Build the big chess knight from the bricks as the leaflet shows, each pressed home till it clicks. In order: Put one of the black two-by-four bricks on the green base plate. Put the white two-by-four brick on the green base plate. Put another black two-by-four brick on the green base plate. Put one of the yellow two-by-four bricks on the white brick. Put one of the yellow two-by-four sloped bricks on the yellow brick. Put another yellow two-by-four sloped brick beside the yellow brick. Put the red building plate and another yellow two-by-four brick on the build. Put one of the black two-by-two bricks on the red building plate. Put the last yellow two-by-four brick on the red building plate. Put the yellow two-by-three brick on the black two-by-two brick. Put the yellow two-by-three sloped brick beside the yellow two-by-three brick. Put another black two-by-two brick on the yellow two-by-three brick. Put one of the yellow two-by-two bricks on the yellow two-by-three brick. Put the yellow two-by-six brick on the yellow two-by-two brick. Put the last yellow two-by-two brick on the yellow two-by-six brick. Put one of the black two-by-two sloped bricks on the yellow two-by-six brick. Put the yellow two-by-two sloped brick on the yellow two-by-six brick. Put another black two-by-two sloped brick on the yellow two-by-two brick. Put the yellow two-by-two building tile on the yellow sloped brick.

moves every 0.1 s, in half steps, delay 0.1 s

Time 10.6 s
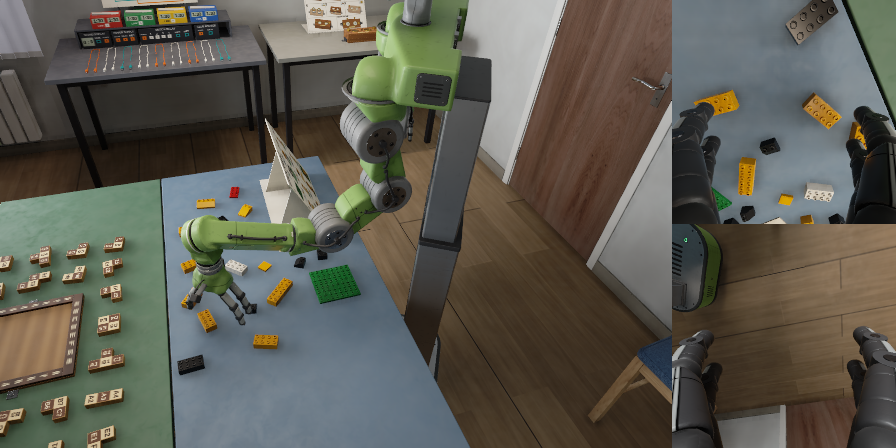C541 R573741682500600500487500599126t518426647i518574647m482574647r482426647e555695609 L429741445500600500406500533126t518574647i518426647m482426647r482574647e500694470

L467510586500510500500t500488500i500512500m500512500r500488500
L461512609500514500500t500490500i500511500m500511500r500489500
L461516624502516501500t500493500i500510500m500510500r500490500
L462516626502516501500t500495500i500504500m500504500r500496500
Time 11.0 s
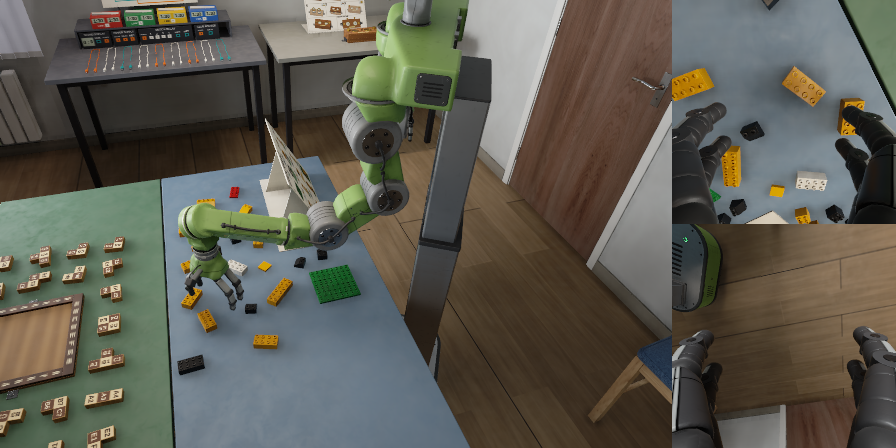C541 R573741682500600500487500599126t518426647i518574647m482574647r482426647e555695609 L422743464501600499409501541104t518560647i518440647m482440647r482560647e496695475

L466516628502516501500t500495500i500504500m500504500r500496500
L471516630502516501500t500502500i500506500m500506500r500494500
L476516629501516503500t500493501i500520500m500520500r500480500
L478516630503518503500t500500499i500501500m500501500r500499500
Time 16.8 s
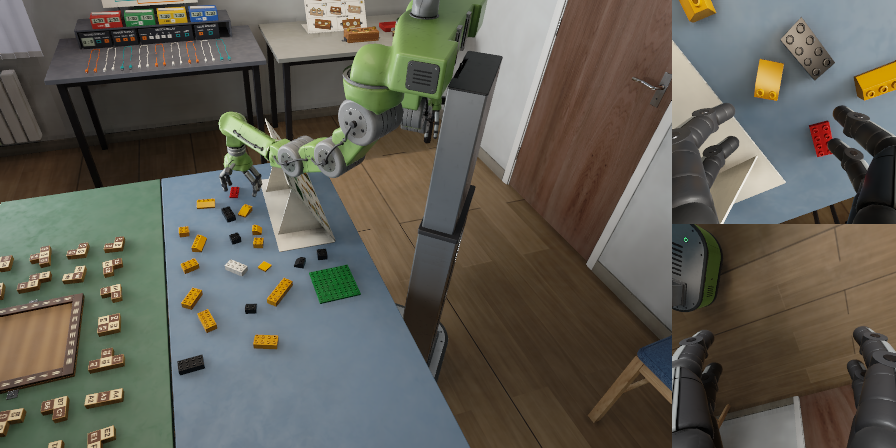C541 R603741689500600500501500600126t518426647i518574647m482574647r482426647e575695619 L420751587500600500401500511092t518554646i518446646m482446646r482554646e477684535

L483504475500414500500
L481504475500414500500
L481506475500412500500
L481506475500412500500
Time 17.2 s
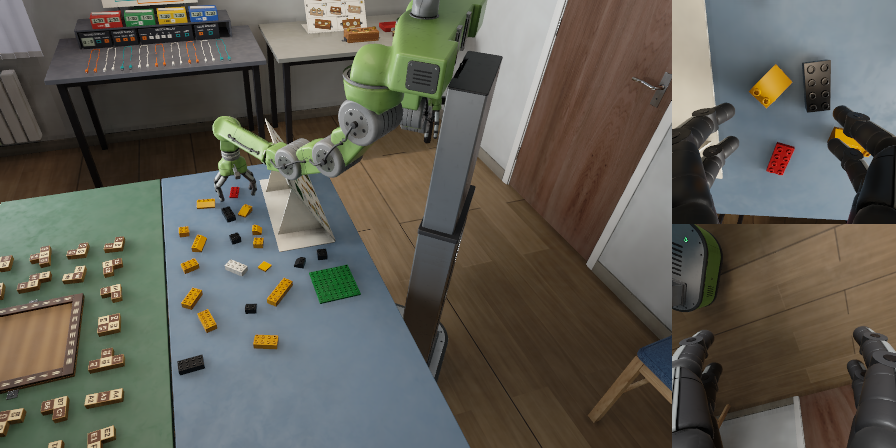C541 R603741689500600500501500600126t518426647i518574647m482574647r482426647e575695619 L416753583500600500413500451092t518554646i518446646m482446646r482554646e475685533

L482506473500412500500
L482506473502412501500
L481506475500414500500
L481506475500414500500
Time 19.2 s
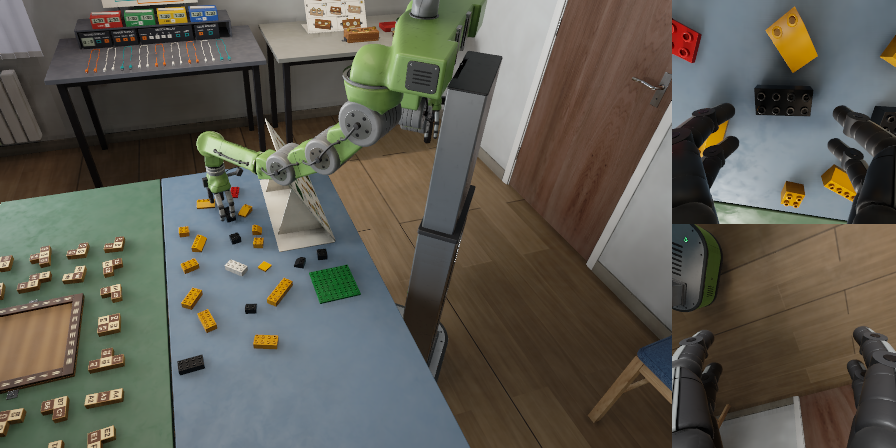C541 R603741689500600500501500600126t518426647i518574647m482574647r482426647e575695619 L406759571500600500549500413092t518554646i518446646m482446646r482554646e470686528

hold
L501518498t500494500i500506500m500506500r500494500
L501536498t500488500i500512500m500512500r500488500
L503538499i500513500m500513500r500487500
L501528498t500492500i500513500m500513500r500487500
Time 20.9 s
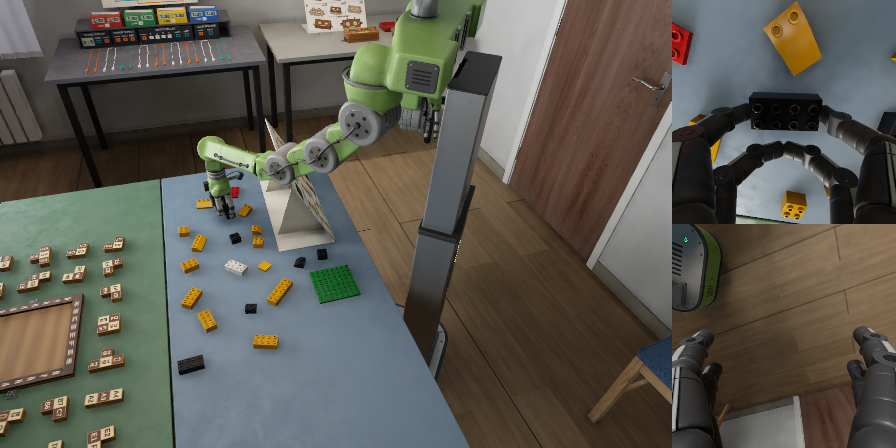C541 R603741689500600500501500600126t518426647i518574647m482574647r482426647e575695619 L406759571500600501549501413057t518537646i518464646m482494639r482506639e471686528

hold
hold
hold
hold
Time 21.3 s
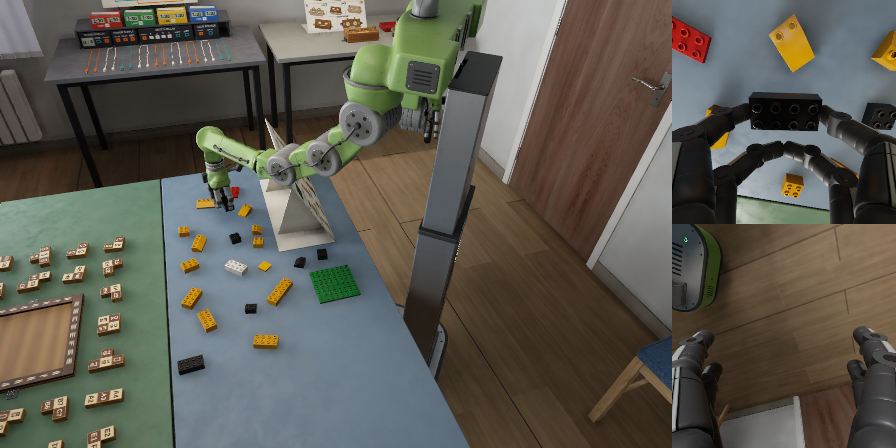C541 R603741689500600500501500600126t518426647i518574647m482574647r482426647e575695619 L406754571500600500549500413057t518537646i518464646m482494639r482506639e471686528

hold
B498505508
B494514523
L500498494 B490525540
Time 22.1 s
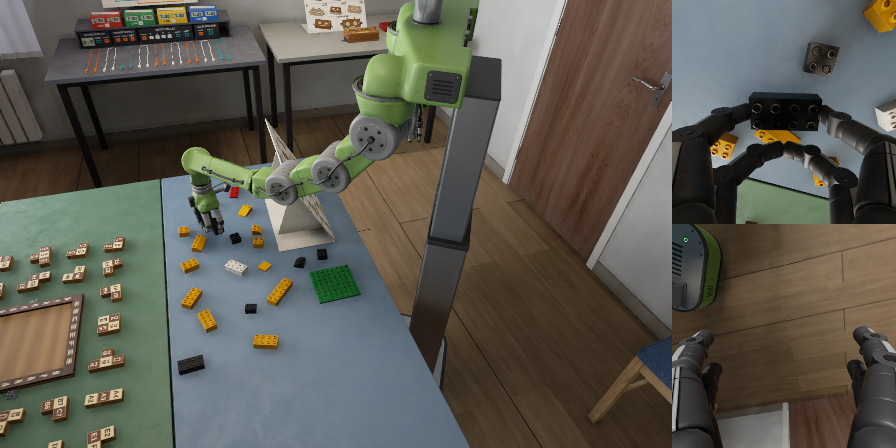C541 R575741677500600500484500599126t518426647i518574647m482574647r482426647e558695600 L402755526500600500563500423057t518537646i518464646m482494639r482506639e474686490

B482542569
B484538561
B487531550
B491521535
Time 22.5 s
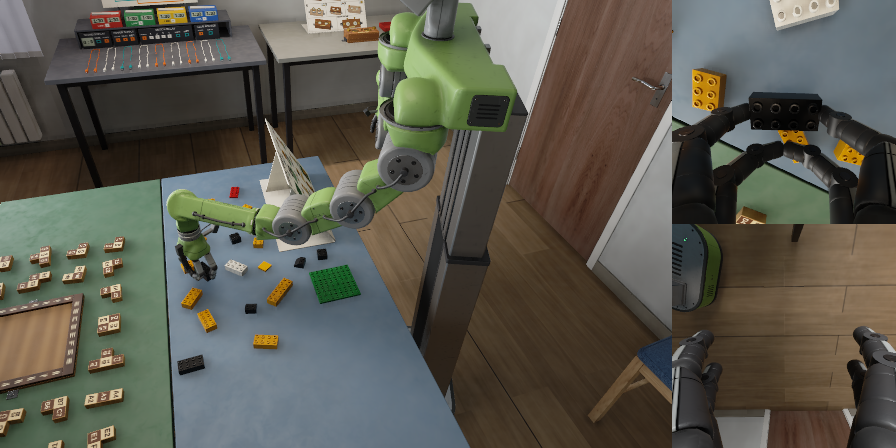C541 R548741659500600500466500594126t518426647i518574647m482574647r482426647e546695582 L407754478500600501577500436057t518537646i518464646m482494639r482506639e483686459

B496510518
hold
hold
hold
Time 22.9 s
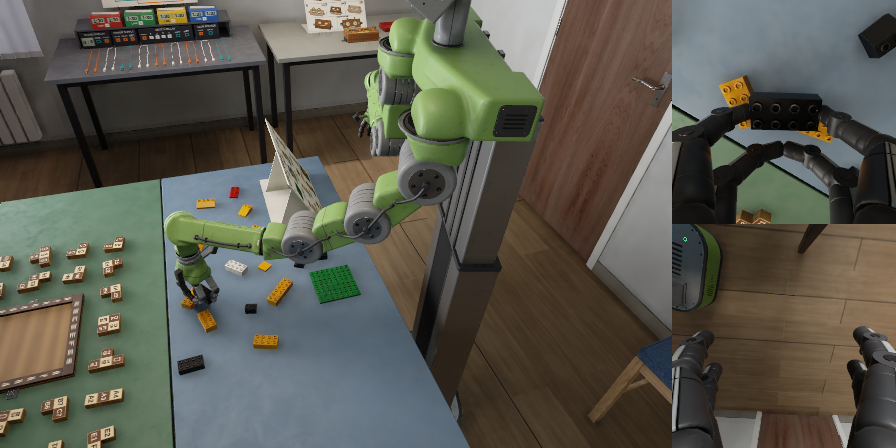C541 R542741654500600500461500592126t518426647i518574647m482574647r482426647e544695579 L409754467500600501580501440057t518537646i518464646m482494639r482506639e485686454

hold
hold
hold
hold
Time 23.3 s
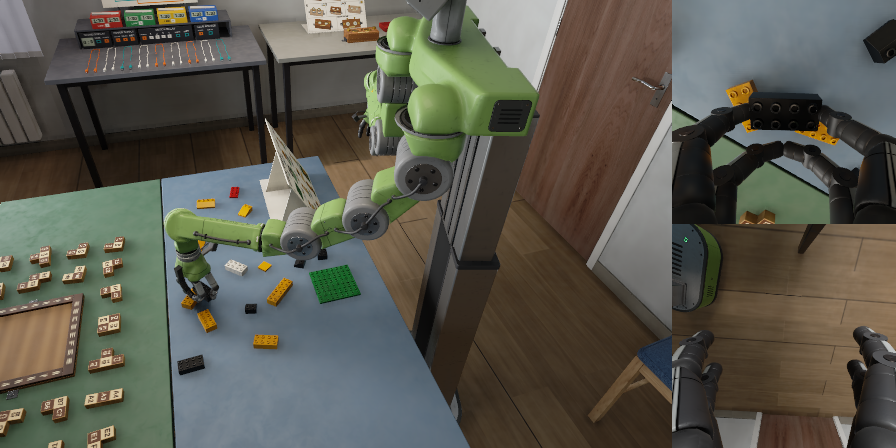C541 R542741654500600500461500592126t518426647i518574647m482574647r482426647e544695579 L409754467500600500580500440057t518537646i518464646m482494639r482506639e485686454

hold
hold
L525498506500516500500
L552500513500534500500
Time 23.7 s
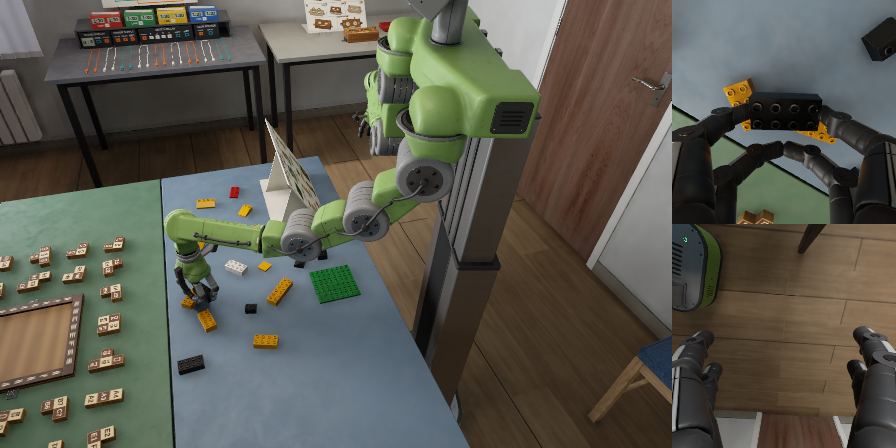C541 R542741654500600500461500592126t518426647i518574647m482574647r482426647e544695579 L409754468500600500579500439057t518537646i518464646m482494639r482506639e487687454

L585502522500554500500
L609502528500570500500
L621504534500578500500
L621504536500580500500
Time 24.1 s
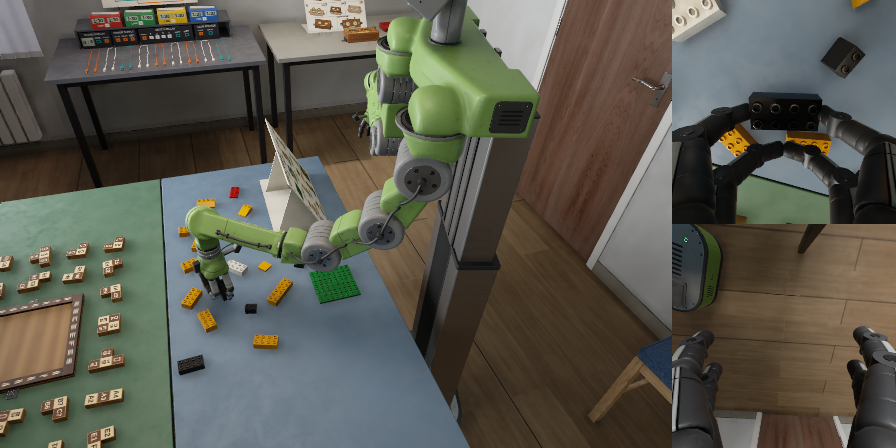C541 R542741654500600500461500592126t518426647i518574647m482574647r482426647e544695579 L427755473499600500548501412057t518537646i518464646m482494639r482506639e506699454

L619504536499580497500
L619506534499580497500
L619506534499580497500
L619506534501580498500
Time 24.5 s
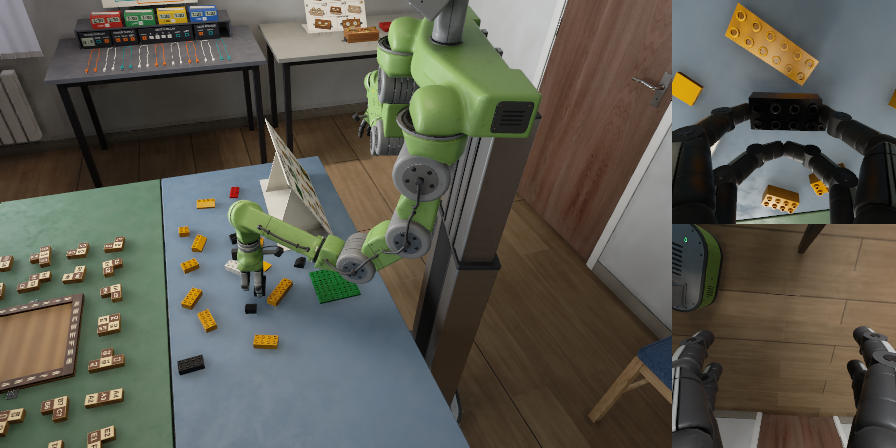C541 R542741654500600500461500592126t518426647i518574647m482574647r482426647e544695579 L452756480499600500493500400057t518537646i518464646m482494639r482506639e526705452

L621504534501580498500
L621506534501580498500
L619508536499580497500
L619508536499580497500
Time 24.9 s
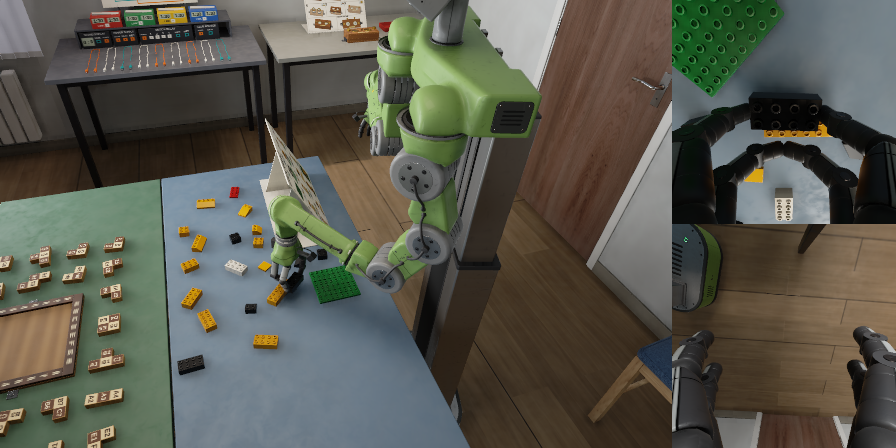C541 R542741654500600500461500592126t518426647i518574647m482574647r482426647e544695579 L476757487499600500441499420057t518537646i518464646m482494639r482506639e543707446

L611508533501576498500
L602510528501568498500
L582512521501554498500
L556512515501538498500
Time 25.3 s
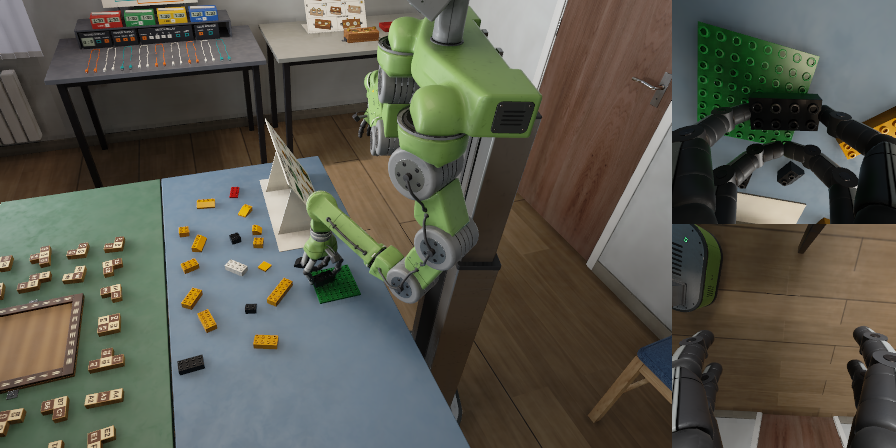C541 R542741654500600500461500592126t518426647i518574647m482574647r482426647e544695579 L498759494499600499409499459057t518537646i518464646m482494639r482506639e551706438

L529510508501520496500
hold
hold
hold
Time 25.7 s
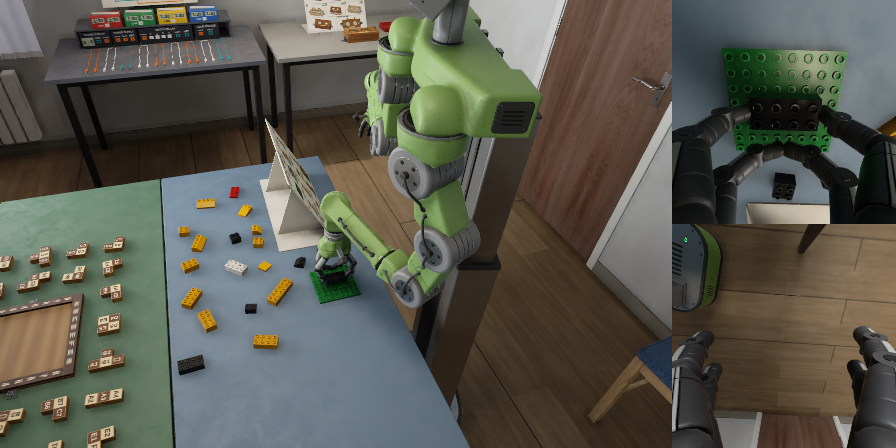C541 R542741654500600500461500592126t518426647i518574647m482574647r482426647e544695579 L503760496500600500404500471057t518537646i518464646m482494639r482506639e552707437

hold
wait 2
L499500497
hold
hold
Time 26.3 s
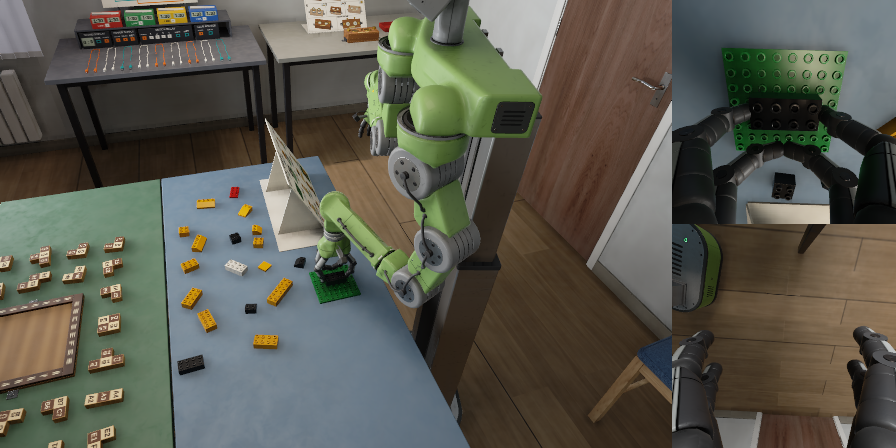C541 R542741654500600500461500592126t518426647i518574647m482574647r482426647e544695579 L503760495500600500404500471057t518537646i518464646m482494639r482506639e552707437

hold
L508504484
L513508468500498500500
L513510468
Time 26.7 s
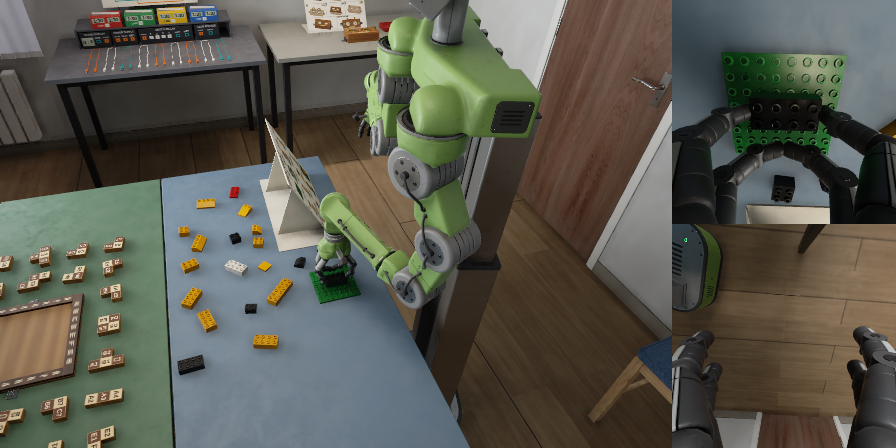C541 R542741654500600500461500592126t518426647i518574647m482574647r482426647e544695579 L504761492500600500405500470057t518537646i518464646m482494639r482506639e554706434

L509510480
L504510489
L502510494
L501508498
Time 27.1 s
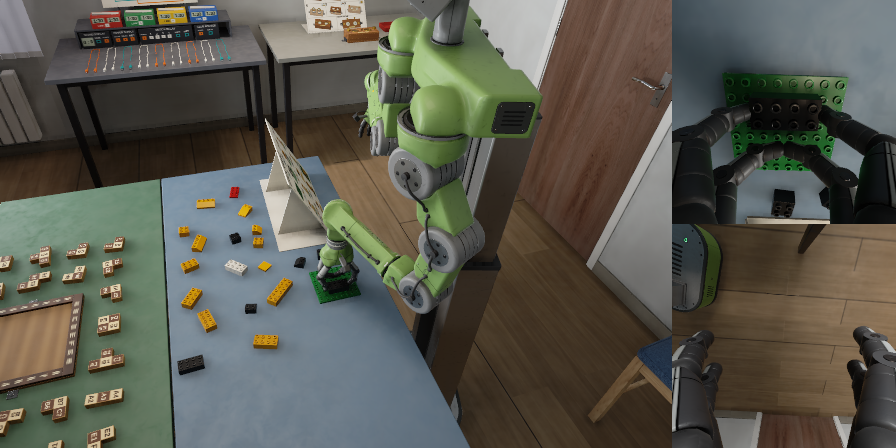C541 R542741654500600500461500592126t518426647i518574647m482574647r482426647e544695579 L505763490500600500405500470057t518537646i518464646m482494639r482506639e556706432

L500506500
L501504498
L501502498
hold
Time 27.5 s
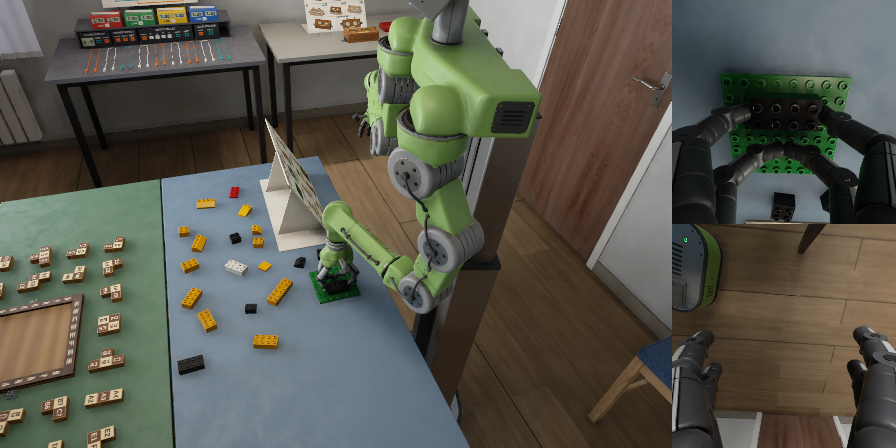C541 R542741654500600500461500592126t518426647i518574647m482574647r482426647e544695579 L505764490500600500405500470057t518537646i518464646m482494639r482506639e556706432

hold
L501510496508500503500
L502518494513500504500
L505526491519500506500
L505534491521500507500
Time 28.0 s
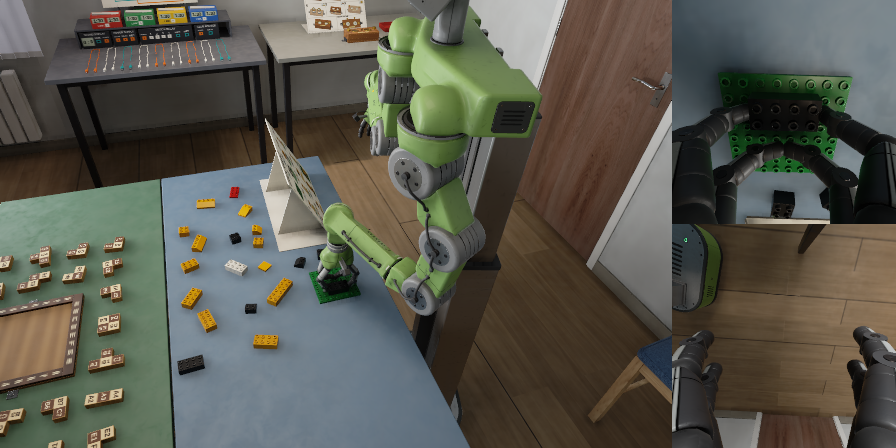C541 R542741654500600500461500592126t518426647i518574647m482574647r482426647e544695579 L505765490498600505405500470057t518536646i518464646m482494639r482506639e560706429

L504532493516500503500
hold
L504532495503500497500
L504532495503500497500
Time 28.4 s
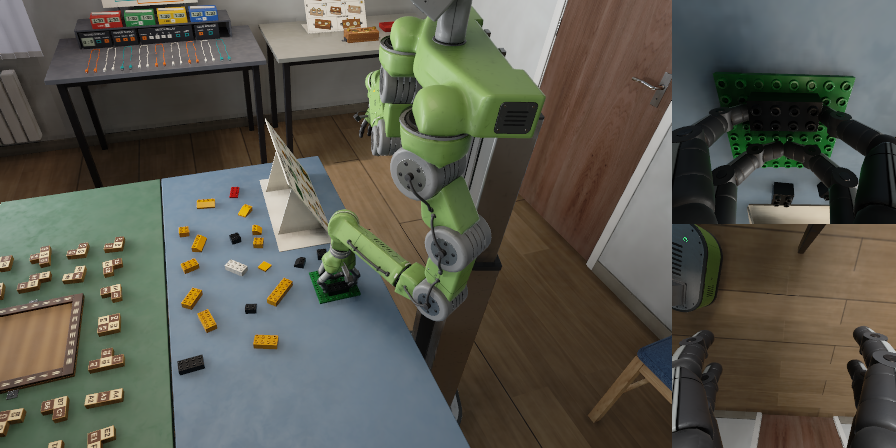C541 R543741654500600500461500592126t518426647i518574647m482574647r482426647e544695579 L505765490494599513405498470057t519536645i518464645m482494639r482506639e562706427

hold
hold
L503518499488500492500t500477496i500532493m500506498r500494498
L499504502475500487500t500492499i500512499m500502499r500498499
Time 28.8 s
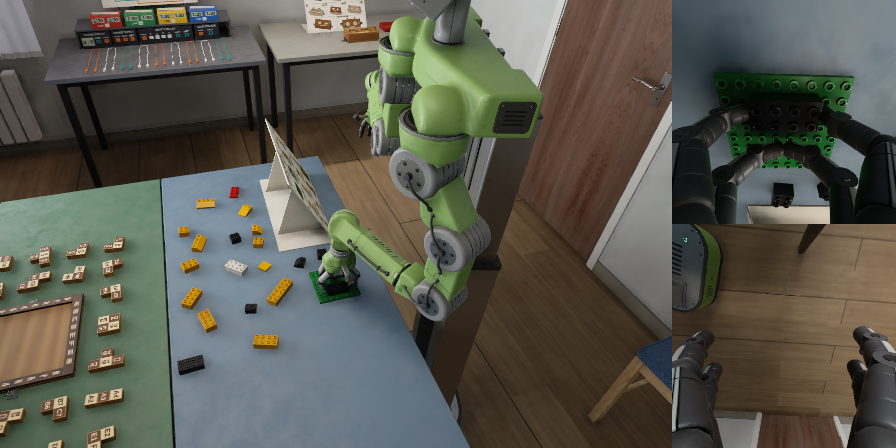C541 R542741654500600500461500592126t518426647i518574647m482574647r482426647e544695579 L505765490494599511405498470057t519536646i518464645m482494639r482506639e560706428

L499500502480500489500t500500499i500500501m500499500r500501500
Lt500500499i500499500m500499500r500501500
Lt500501500i500498500m500498500r500502500
Lt500501500i500498500m500498500r500502500
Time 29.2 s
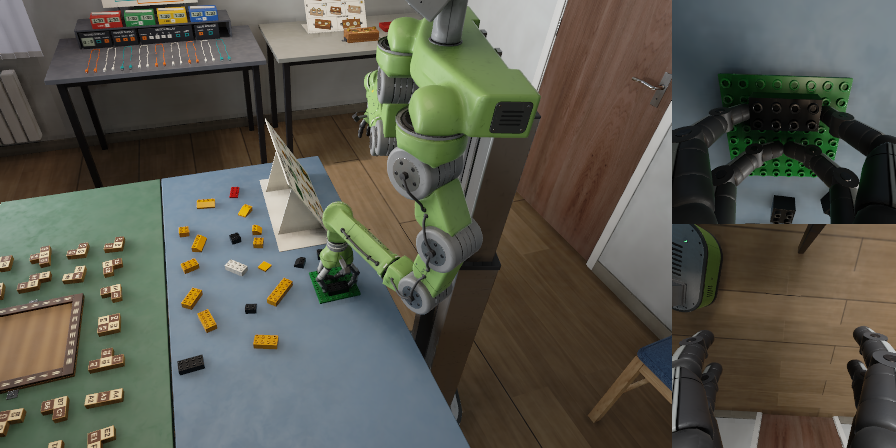C541 R542741654500600500461500592126t518426647i518574647m482574647r482426647e544695579 L505765490500600499405500470061t519539645i518462646m482493639r482507639e556707432

Lt500505500i500495500m500491502r500509502
Lt500512501i500489501m500475506r500525506
Lt500504501i500496501m500478506r500522506
L498498499t500506501i500493501m500475505r500525505
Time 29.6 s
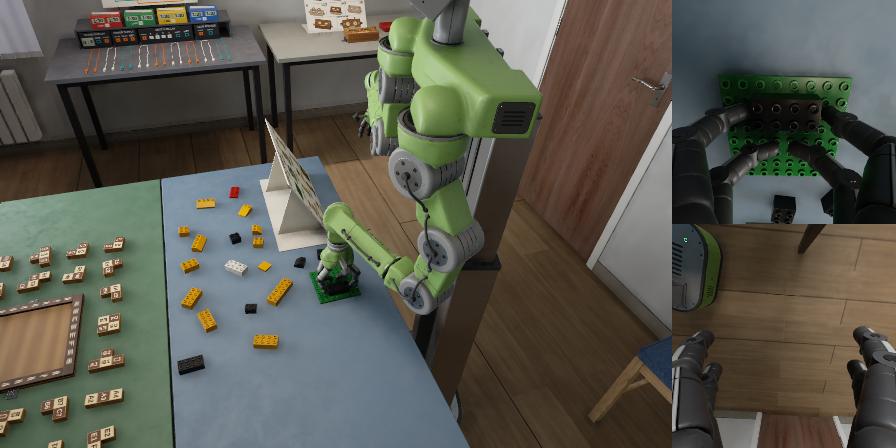C541 R542741654500600500461500592126t518426647i518574647m482574647r482426647e544695579 L505765490500600500405500470076t519547646i518455646m482479643r482521643e556707432

Lt500508500i500491500m500478502r500522502
Lt500512500i500487500m500478501r500522501
Lt500508500i500491500
Lt500502500i500497500m500491500r500509500
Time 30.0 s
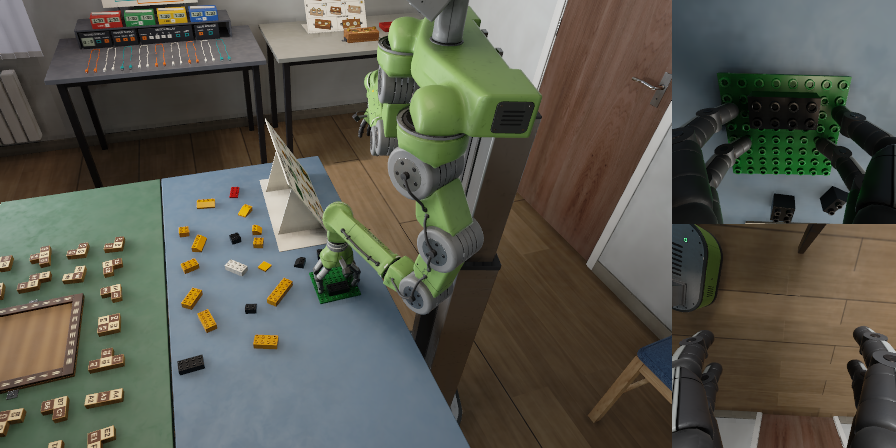C541 R542741654500600500461500592126t518426647i518574647m482574647r482426647e544695579 L505765490500600500405500470096t519556647i518445647m482452647r482548647e556707432

Lt500498500i500502500
Lt500496500i500503500
L501490498t500497500
L501472498
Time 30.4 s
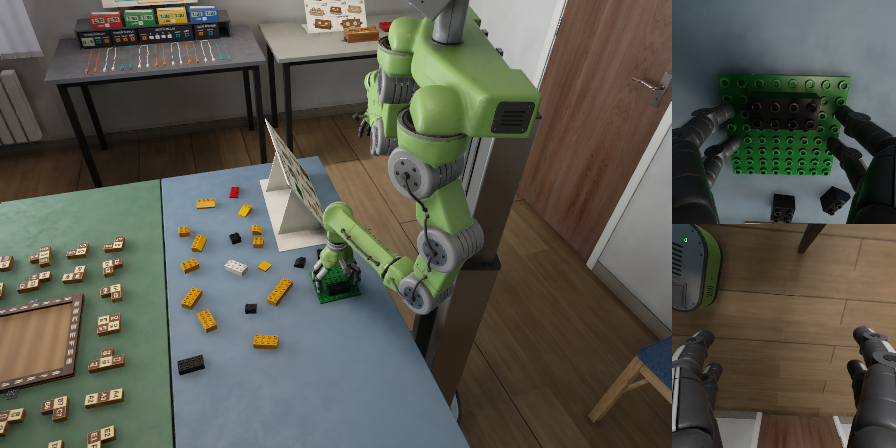C541 R542741654500600500461500592126t518426647i518574647m482574647r482426647e544695579 L505764490500600500405500470094t519554647i518445647m482447647r482553647e556707432

L487456502500504500500
L459450509500512500500
L426456519500522500500
L397470529500530500500
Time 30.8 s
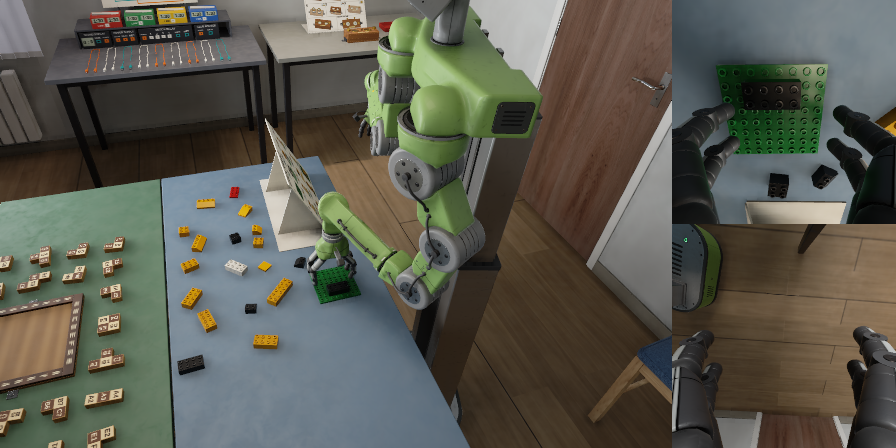C541 R542741654500600500461500592126t518426647i518574647m482574647r482426647e544695579 L497755492499600500402500478093t519554647i518445647m482446647r482554647e551705438

L380484531500534500500
L371490533500536500500
L373494533499538502500
L373496533499538502500
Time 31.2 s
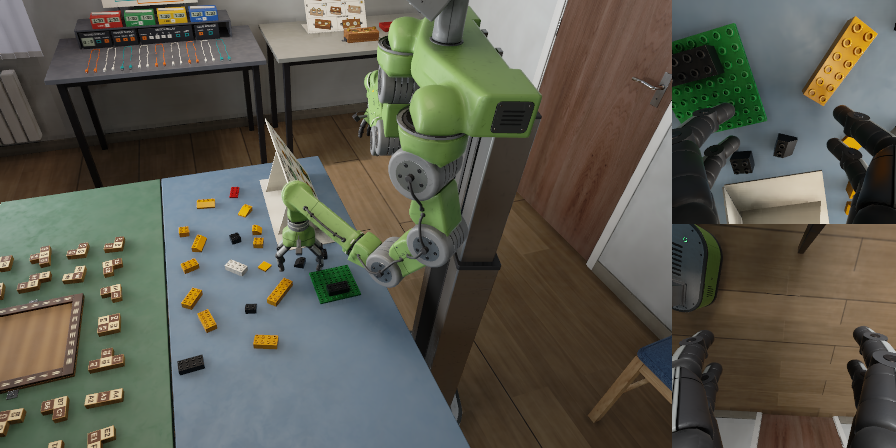C541 R542741654500600500461500592126t518426647i518574647m482574647r482426647e544695579 L472753499501600500400501503093t519554647i518445647m482446647r482554647e532703454

L375500532501538503500
L375504534501538503500
L380508531501536503500
L386512531501534503500
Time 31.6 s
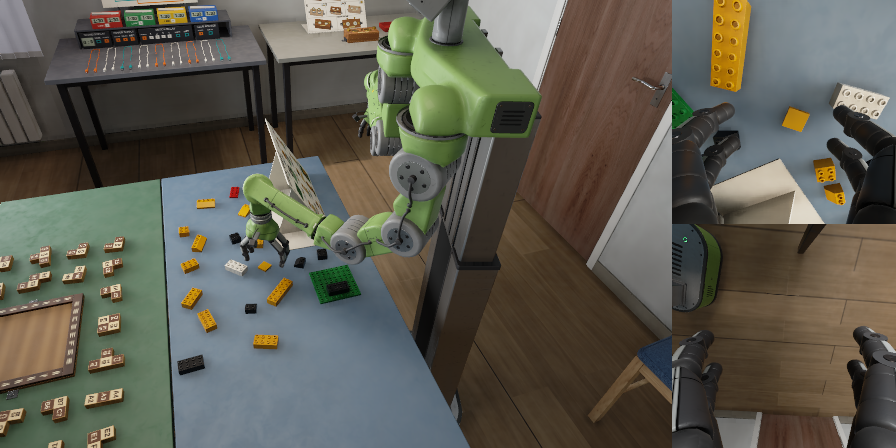C541 R542741654500600500461500592126t518426647i518574647m482574647r482426647e544695579 L446754506501600499405502530093t519554647i518445647m482446647r482554647e510695466

L403518524503528505500
L432522519503520505500
L463520511503512505500
L486510504
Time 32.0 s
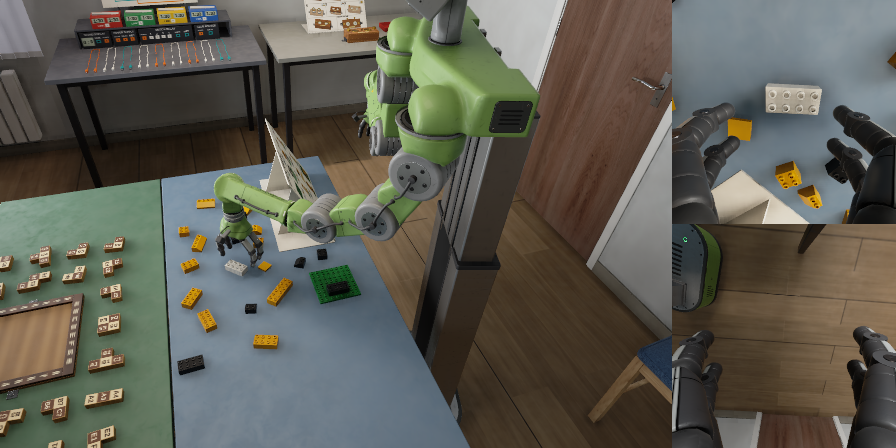C541 R542741654500600500461500592126t518426647i518574647m482574647r482426647e544695579 L430758511501600500411501545093t519554647i518445647m482446647r482554647e496687472

hold
hold
hold
L502500501500500500500
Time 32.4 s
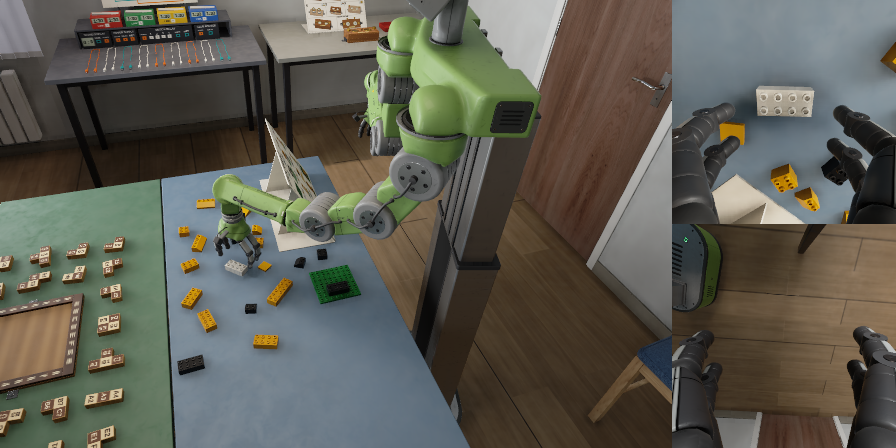C541 R542741654500600500461500592126t518426647i518574647m482574647r482426647e544695579 L429758511499600500411499545093t519554647i518445647m482446647r482554647e496687472

L502502501t500499500i500502500m500502500r500498500
L502518501t500493500i500507500m500507500r500493500
L502536501501500498500t500489500i500511500m500511500r500489500
L502540501t500490500i500511500m500511500r500489500
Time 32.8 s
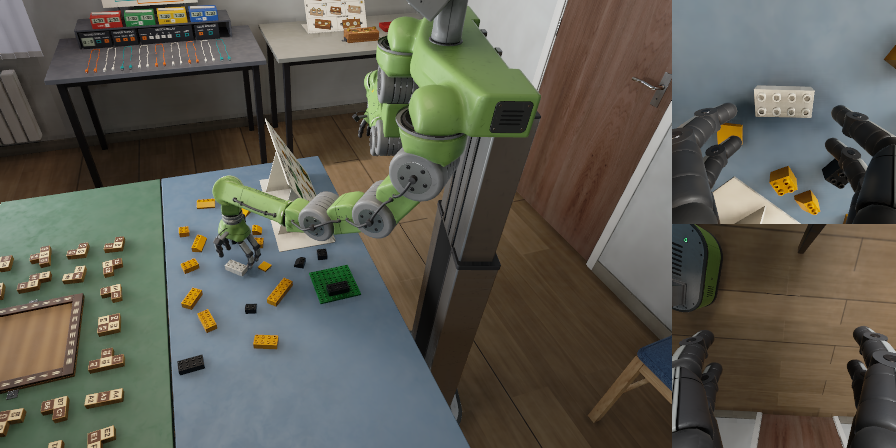C541 R542741654500600500461500592126t518426647i518574647m482574647r482426647e544695579 L430762511500600500411500545081t519548647i518451647m482452647r482548647e495687473

L502532501t500493500i500512500m500512500r500488500
L503518499t500496500i500505500m500505500r500495500
Lt500496500i500505500m500505500r500495500
Lt500496500i500503500
